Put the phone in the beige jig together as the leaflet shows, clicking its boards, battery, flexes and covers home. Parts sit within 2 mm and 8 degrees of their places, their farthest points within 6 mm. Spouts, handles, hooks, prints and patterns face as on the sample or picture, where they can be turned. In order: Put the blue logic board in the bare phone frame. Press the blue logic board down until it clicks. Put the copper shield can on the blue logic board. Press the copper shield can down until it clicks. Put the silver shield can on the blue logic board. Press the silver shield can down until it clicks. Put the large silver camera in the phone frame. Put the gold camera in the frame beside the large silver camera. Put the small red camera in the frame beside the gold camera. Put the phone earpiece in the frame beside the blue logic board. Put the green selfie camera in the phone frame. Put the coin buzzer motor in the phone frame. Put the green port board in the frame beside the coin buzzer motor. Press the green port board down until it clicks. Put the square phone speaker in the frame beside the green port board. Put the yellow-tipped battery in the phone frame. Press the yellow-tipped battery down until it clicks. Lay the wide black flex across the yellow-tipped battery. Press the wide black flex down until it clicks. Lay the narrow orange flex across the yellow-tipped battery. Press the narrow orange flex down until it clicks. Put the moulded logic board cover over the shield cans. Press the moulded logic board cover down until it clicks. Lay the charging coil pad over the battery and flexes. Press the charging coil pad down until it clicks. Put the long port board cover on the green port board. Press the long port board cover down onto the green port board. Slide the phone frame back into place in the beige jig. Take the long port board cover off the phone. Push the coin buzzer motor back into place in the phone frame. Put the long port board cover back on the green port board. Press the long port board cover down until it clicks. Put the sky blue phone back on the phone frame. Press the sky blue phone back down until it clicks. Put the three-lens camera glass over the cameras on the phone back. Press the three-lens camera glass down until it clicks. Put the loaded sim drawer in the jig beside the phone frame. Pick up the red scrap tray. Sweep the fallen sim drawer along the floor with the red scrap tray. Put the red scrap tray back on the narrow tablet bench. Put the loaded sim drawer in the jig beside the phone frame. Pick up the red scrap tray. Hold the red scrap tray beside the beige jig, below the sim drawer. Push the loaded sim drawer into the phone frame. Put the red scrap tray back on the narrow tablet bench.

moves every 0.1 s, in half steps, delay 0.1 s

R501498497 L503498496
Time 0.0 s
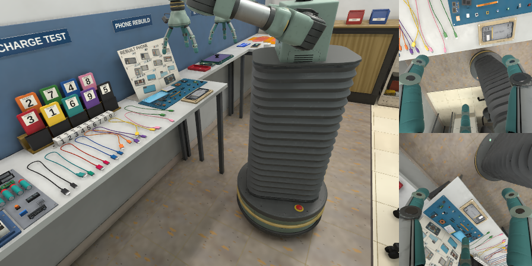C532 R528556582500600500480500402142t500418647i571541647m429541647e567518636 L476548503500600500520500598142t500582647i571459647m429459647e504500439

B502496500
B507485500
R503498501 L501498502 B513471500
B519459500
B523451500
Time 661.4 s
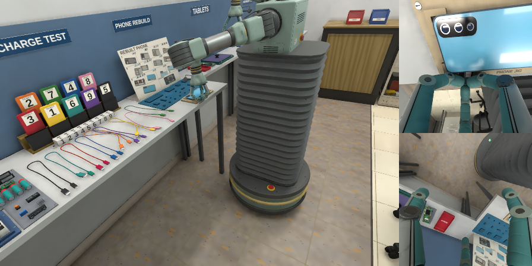C532 R554556645500600500446500416142t500418647i571541647m429541647e611514682 L492623531511599491515508599007t500512631i510495632m491494632e479548469

hold
hold
Lt500501501i501500500m499499500
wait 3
L502496499
L502494499
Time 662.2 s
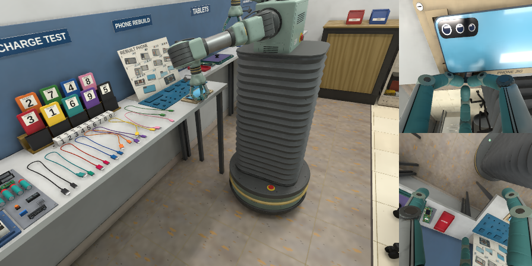C532 R554556645500600500446500416142t500418647i571541647m429541647e611514682 L492623531511599491515508599009t500513633i511494633m489493632e479548469

hold
L502492499
L502492499505506504500
L504494500507512508500
L504496500510518510500
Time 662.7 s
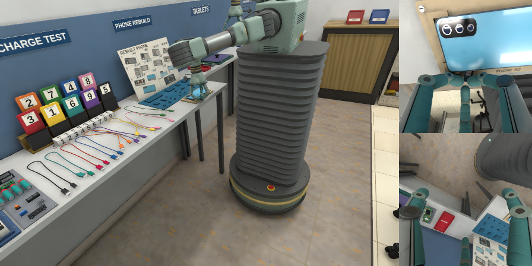C532 R554556645500600500446500416142t500418647i571541647m429541647e611514682 L492622531510599491516507599009t500513633i511494633m489493632e479547468

L504496500510518510500
L504494498510518510500
L506494499510516510500
hold
hold
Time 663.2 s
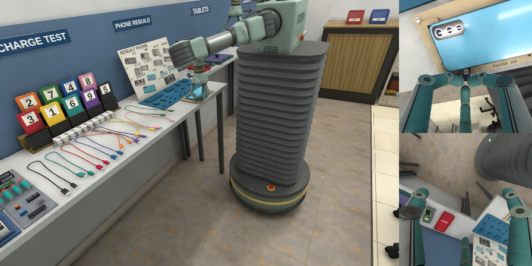C532 R554556645500600500446500416142t500418647i571541647m429541647e611514682 L492622532501600499529501596009t500513633i511494633m489493632e480546465

hold
L502500499501494502500t500504500i504497500m496498500
L506502499503486505500t500508500i507496500m493496500
L508504498504480507500i506496500
L508504498504478507500
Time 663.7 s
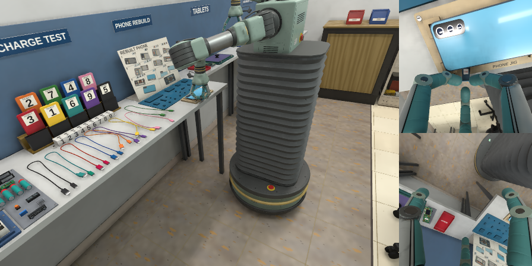C532 R554556645500600500446500416142t500418647i571541647m429541647e611514682 L493622532498600501525500597019t500518633i515491632m485491632e481547464

L508504498502478508500
L507502501502480508500
L507500501501486506500
hold
L502498499500498500500
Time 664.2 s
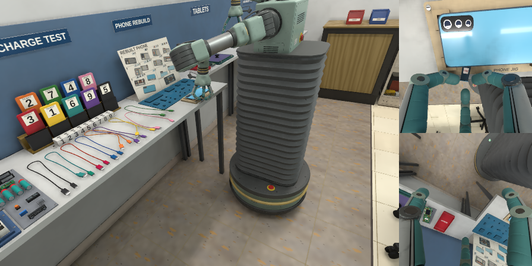C532 R554556645500600500446500416142t500418647i571541647m429541647e611514682 L494623532492600502510499599025t500521633i518490633m482489632e481549464

hold
hold
hold
L501502497
L500504496
L500506496
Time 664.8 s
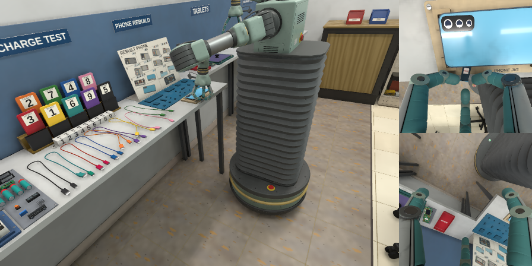C532 R554556645500600500446500416142t500418647i571541647m429541647e611514682 L494624531493600502510499599025t500521633i518490633m482489632e481549464

L501506497
hold
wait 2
L502500499502500499500t500499500i498501499m501501499
L503500501504500500500t500497499i496503498m504503498
Lt500496498i495503497m505503497
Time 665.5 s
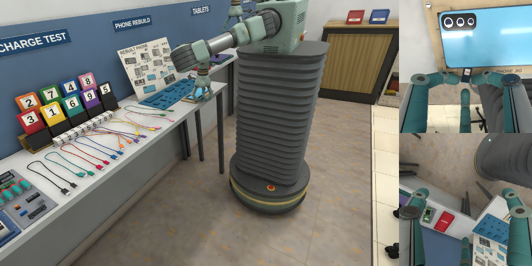C532 R554556645500600500446500416142t500418647i571541647m429541647e611514682 L494625531493600502510498599024t500520632i517490632m483490632e482550463

Lt500497499
Lt500501502i502499502m498499502
hold
Li503499503
hold
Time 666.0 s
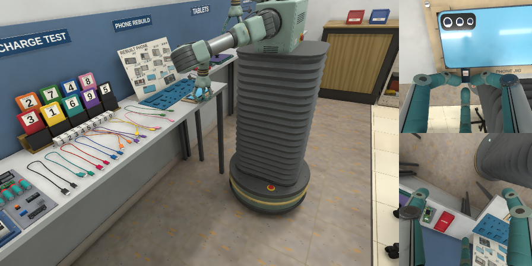C532 R554556645500600500446500416142t500418647i571541647m429541647e611514682 L494625531493600504510497599019t500518633i515491631m485491632e482550463

hold
Li502499501
hold
Li503498501
hold
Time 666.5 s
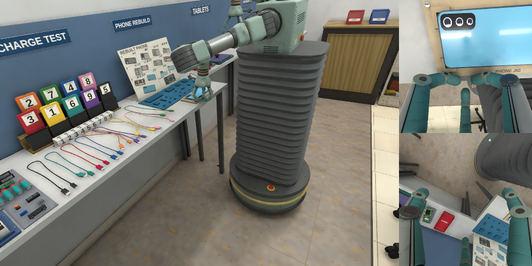C532 R554556645500600500446500416142t500418647i571541647m429541647e611514682 L494625531493600504510497599021t500519633i515491632m484491633e482550463

hold
Li502499502
hold
hold
hold
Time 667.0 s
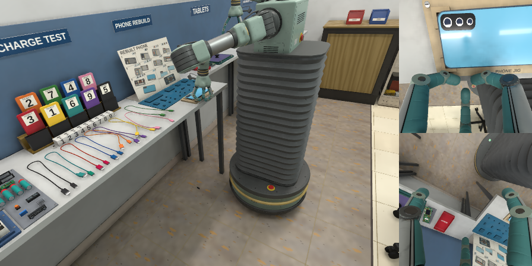C532 R554556645500600500446500416142t500418647i571541647m429541647e611514682 L494625531493600504510497599022t500519633i516490632m484491633e482550463

hold
hold
hold
hold
hold
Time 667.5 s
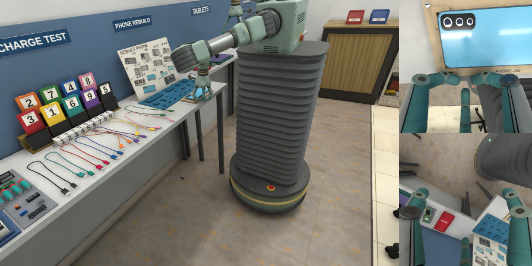C532 R554556645500600500446500416142t500418647i571541647m429541647e611514682 L494625531493600504510497599022t500519633i516490632m484491633e482550463

Li502499502
Rt500503500i498499500m502499500 Lt500502499i504498502m498499500
R497504499501500502500t500511500i491495500m510495500 L502496499t500507500i510495502m494496500
R492510502503500505500t500512500i490494500m510494500 L502494499t500507500i511494502
R484520504505500509500t500510500i491495500m510495500 L500482500t500506500i510494501
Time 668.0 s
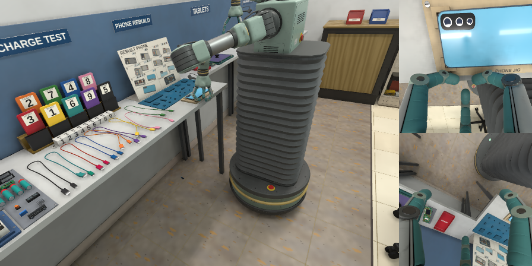C532 R554556645499600500446500416134t500425647i565537647m435537647e611514682 L494624531493600504510497599030t500523633i520488633m480489633e482550463

R481526506508500510500t500507500i491495500m509495500 L502466499t500502500m498499500
R475532509508500511500t500505500i491495500m509495500 L504444498499500498500i500500499
R473534508509500513500t500505500i491495500m509494500 L507424496i496502499
R469540510509500516500t500506500i491495500m509494500 L508406493498500496500
R466542512510500518500t500507500i491495500m510494500 L511394492497500495500
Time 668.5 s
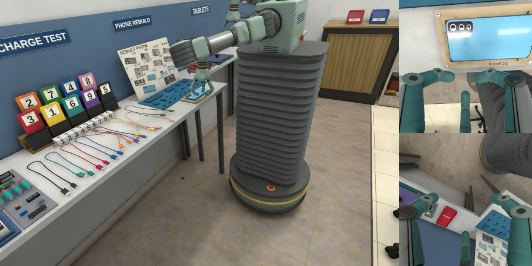C532 R547563647491599506446500416105t500437647i551530647m449529647e610518683 L494613531494600504510497599038t500526633i525486633m478487633e482545462

R464546513512500518500t500508500i491495500m510495500 L514386492496500493500
R459550513513500520500t500508500i490494500m510495500 L516386491496500493500i499501500
R458552514513500520500t500508500i490494500m510494500 L514394492497500495500
R458554514514500522500t500508500i490494500m510494500 L511408492497500495500
R458554514514500522500t500508500i489494500m511494500 L511426494
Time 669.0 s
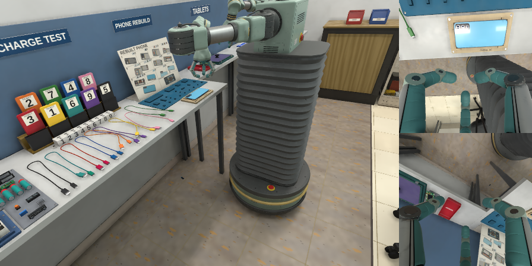C532 R537575651476596515446500416075t500449647i537521647m464521647e607526684 L497588529498600501510499599036t500526633i523487633m478487633e481533460

R458556514513500523500t500511500i489494500m511494500 L509446495498500496500
R456556515513500523500t500512500i493496500m505497500 L505468497
R456556515514500522500t500513500i495497500m505497500
R456554515513500520500t500513499i496498499
R458552514513500520500t500509497i487492495m514492495 L502498499
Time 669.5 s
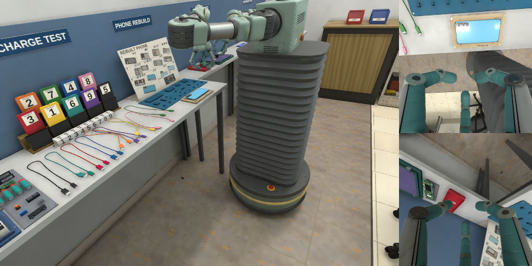C532 R526589655460588526446500416046t500466647i526515647m475515647e605537683 L498579528500600501510500599036t500526633i523487633m478487633e481527460

R464544513512500518500t500502500i498499500m501499500e485526494
R470536507510500515500t500508498i491495497m509494496e480492497
R473530505508500514500t500498501i505503502m495503502e470440498
R476526502507500512500t500500501e449406489
R482522505505500509500e439382481
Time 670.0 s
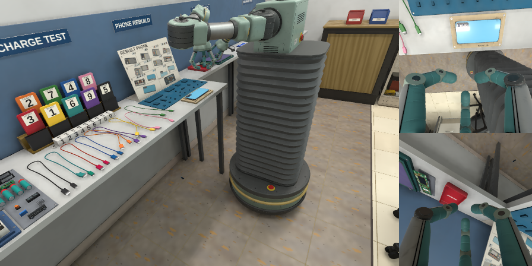C532 R518598657450580532446500416028t500475645i518510645m483510645e601538682 L498579528500600500510500599036t500526633i523487633m478487633e481527460

R491512509e449404478
Rt500501500
R505502504500502500500
hold
hold
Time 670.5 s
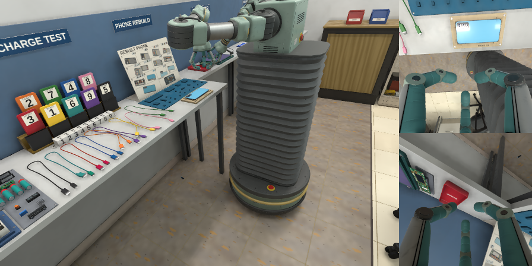C532 R515601659447577534446500416038t500473647i523513647m477513647e592521679 L498579528500600500510500599036t500526633i523487633m478487633e481527460

hold
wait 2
R504498498499498498500
R504502495498496496500
R506506490497494495500
R507510484496492493500
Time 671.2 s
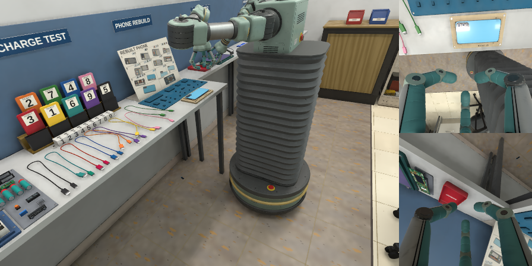C532 R515602658447578533447500415038t500473647i523513647m477513647e592521680 L498579528500600500510500599036t500526633i523487633m478487633e481527460

R508514477493488492500
R508516473492486489500e502514504
R510520469489482488500e504520503
R512520464486480487500e504518503
R514522456484478488500e504520503
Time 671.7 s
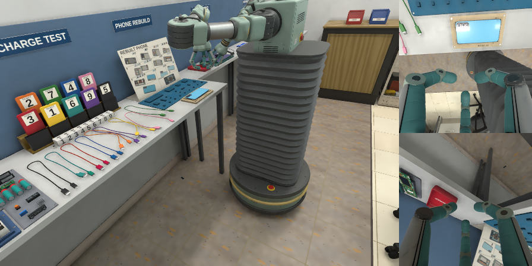C532 R517606652451584522457499410038t500473647i523513647m477513647e593523680 L498579528500600500510500599036t500526633i523487633m478487633e481527460

R513518449483474489500e504518503
R512518443480472488500e504524503
R512514439476468490500e506524503
R510510435474468494500e509528504
R508502432472466499500e508526502
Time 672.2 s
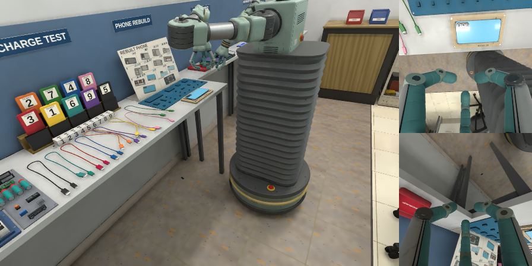C532 R520611639457590498477487404038t500473647i523514647m477513647e594528681 L498579528500600500510500599036t500526633i523487633m478487633e481528460

R504496429470466503500e510530506
R501488427468466508500
R496478429467468514500
R490470432465470519500
R484460438463474525500
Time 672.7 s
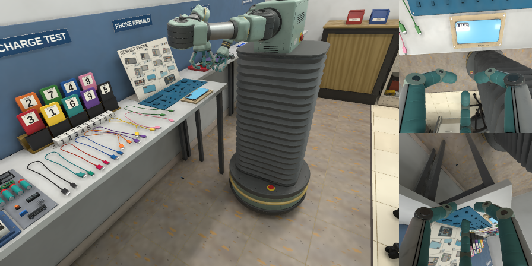C532 R520609621457583464505463407038t500473647i523514647m477513647e597534682 L498579528500600500510500599036t500526633i523487633m478487633e481527460

R478450444464480531500
R471442455467486536500
R465436469470492541500e516534500
R459430484472498545500e519532501
R453426498474504548500e519530501
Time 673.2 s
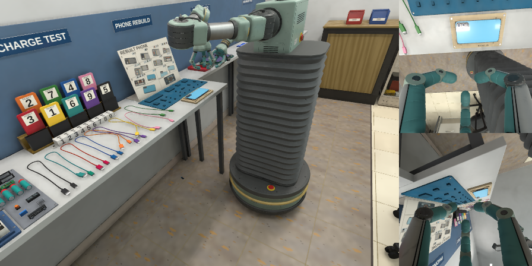C532 R512596610445557439529445422038t500473647i523514647m477513647e601541682 L498579528500600500510500599036t500526633i523487633m478487633e481527460

R449424514477514549500e521536500
R445426533482522551500e520538498
R445428546488530548500
R447432561491540546500
R451438573495548541500e517548493
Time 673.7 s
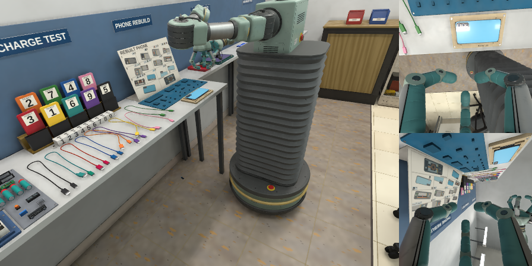C532 R500580615423525441540447425038t500473647i523514647m477513647e605547682 L498579528500600500510500599036t500526633i523487633m478487633e481527460

R458448582498554538500e513552491
R466464587502558529500e510552490
R477480588503560519500e504552486
R488494586505560509500e503552485
R501510581505558502500e502552483
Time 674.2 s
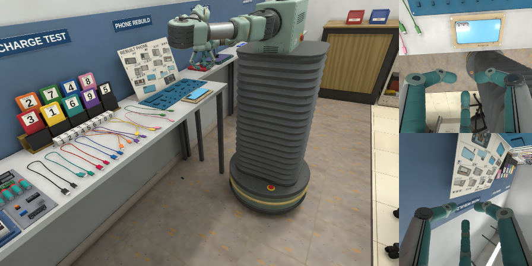C532 R489569635402500479519455413038t500473647i523514647m477513647e609558680 L498579528500600500510500599036t500526633i523487633m478487633e481527460

R512522576507554492500e504552482
R522534570507552484500e501548481
R529542566508548477500e500546479
R538548557507544471500e501542481
R545550548506538465500e502538483
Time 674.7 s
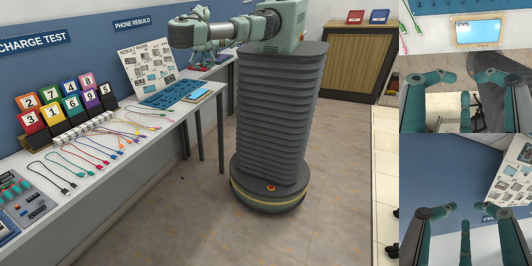C532 R493576656404510526473462412038t500473647i523514647m477513647e610569677 L498579528500600500510500599036t500526633i523487633m478487633e481527460

R550552537504532461500e500532484
R551548527503526460500e499526487
R550542516501520461500e498520488
R548534508499512462500e497516490
R543526499496508463500e494510494
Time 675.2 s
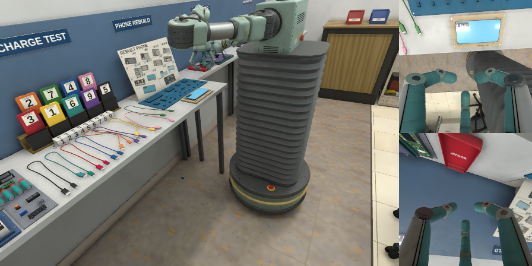C532 R504589664419537546444478420038t500473647i523514647m477513647e611576673 L498579528500600500510500599036t500526633i523487633m478487633e481527460

R540518494496502468500e494506497
R537512489495500471500e492502498
R533510486496498472500e493500499
R530504484496496477500e493498499
R528500485497494479500e493498499
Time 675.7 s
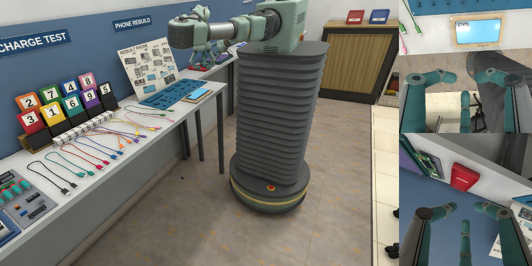C532 R513594662430556545440489421038t500473647i523514647m477513647e611578673 L498579528500600500510500599036t500526633i523487633m478487633e481527460

R526500486498494480500e494498501
R522498486498494483500e494498501
R520496487499494485500e492496502
R517496489498494488500e494498501
R515496490499494489500e496498500
